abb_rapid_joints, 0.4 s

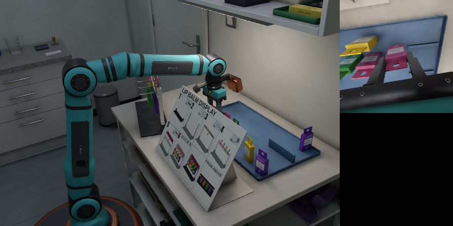R joints 16 5 96 0 79 -14, 686 -180 91, 0 0 -100, 4 100 0, 45. Base. Camera -151 -1142 809, 46 74 -49, 82 -56 -8
MoveAbsJ [16.0,5.3,95.7,-0.1,78.8,-13.5], vmax, fine, tool0;
g_MoveTo 45.3;
Set_base [0.0,0.0,0.0];

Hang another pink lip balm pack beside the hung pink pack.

MoveAbsJ [13.9,7.4,90.7,-0.1,81.5,5.1], vmax, fine, tool0;
g_MoveTo 44.1;
